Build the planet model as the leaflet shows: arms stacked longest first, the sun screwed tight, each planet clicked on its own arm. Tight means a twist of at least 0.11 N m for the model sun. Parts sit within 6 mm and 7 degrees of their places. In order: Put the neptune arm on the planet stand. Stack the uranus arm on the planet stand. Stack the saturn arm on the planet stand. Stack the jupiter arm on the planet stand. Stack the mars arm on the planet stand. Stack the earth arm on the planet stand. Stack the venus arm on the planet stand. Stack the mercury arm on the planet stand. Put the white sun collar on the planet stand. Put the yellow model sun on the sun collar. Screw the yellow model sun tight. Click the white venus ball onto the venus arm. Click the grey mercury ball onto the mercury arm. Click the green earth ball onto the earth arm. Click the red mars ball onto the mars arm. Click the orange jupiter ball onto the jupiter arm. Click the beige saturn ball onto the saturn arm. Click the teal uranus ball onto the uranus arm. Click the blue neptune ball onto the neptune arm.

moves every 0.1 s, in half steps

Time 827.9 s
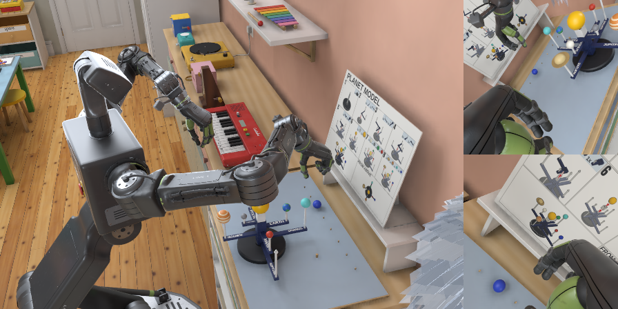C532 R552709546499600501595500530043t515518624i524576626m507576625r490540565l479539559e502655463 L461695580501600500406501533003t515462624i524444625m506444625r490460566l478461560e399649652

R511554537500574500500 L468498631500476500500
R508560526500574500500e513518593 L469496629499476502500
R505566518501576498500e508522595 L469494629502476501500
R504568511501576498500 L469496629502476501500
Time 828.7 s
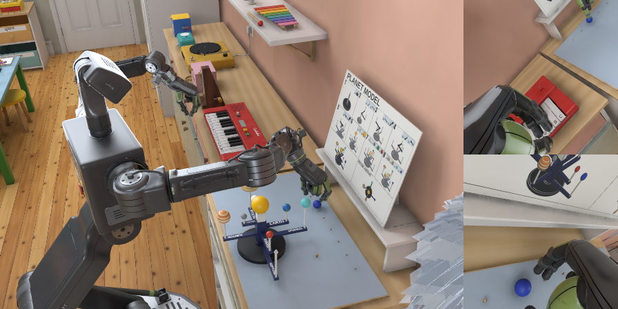C532 R553738552499600500584501446043t515518624i524576626m507576625r490540566l479539559e504668496 L447694633500600499400500501003t515462624i524444625m506444625r490460566l478461560e354667654

L485496559502488501500
L491496533
hold
hold
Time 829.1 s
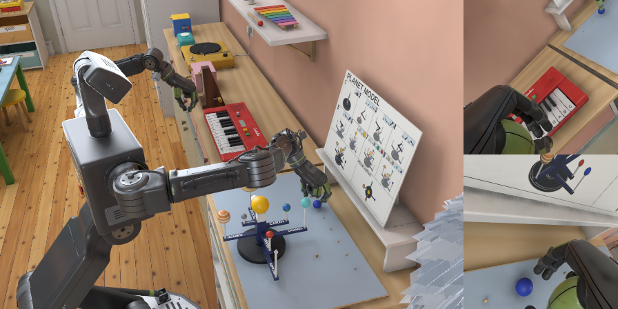C532 R554738552499600501584501447043t515518624i524576626m507576625r490540566l479539559e504669496 L445694640500600500400500497003t515462624i524444625m506444625r490460566l478461560e351669653

hold
hold
hold
R500498496 L501498494
hold
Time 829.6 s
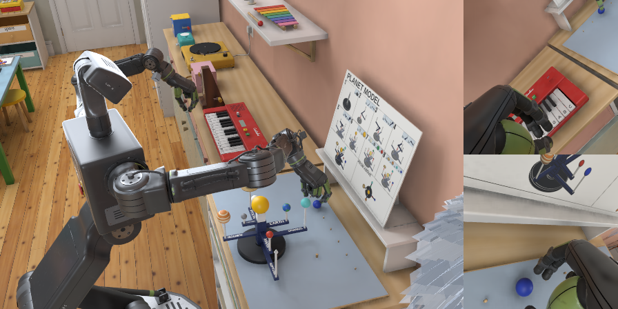C532 R554738552499600501585501447043t515518624i524576626m507576625r490540566l479539559e504669496 L446694640500600500400500497003t515462624i524444625m506444625r490460566l478461560e351669653

L503498495
hold
L499496497
hold
R502500496
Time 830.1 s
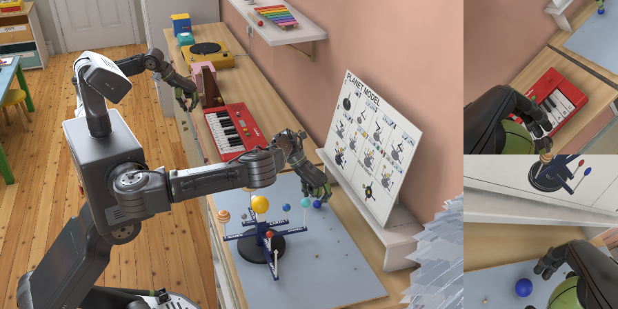C532 R554738551499600501585501447043t515518624i524576626m507576625r490540566l479539559e504669496 L446694639500600500400500497003t515462624i524444625m506444625r490460566l478461560e351669654

R504506497
R507514499 L499498497
R509520500
R512520499
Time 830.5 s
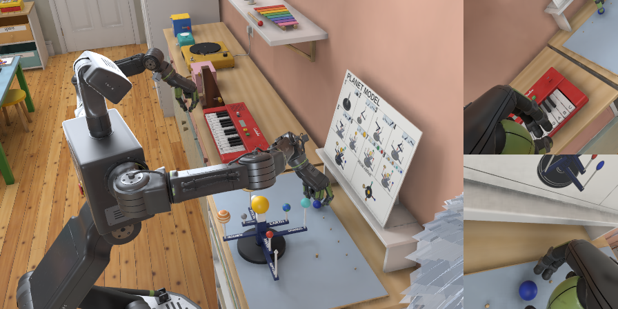C532 R556742552499600500585501447043t515518624i524576626m507576625r490540566l479539559e504671497 L446694639500600500400500497003t515462624i524444625m506444625r490460566l478461560e351669654

R507520499e499510511
R503516499502502501500e498504508
R501508498
R501502498
